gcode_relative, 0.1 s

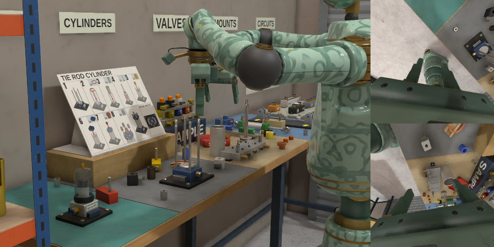R 455 -201 246, -8 -38 -92, 98 -19 -1, 95. L 426 264 286, 1 0 -100, 24 -97 1, 44. Base. Camera 134 1518 506, 25 -95 -20, -97 -26 0

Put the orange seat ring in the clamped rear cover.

T1 G91 G1 X8.1 Y1.4 Z-5.8 A-1.5 B-0.1 C5.7 S95.0
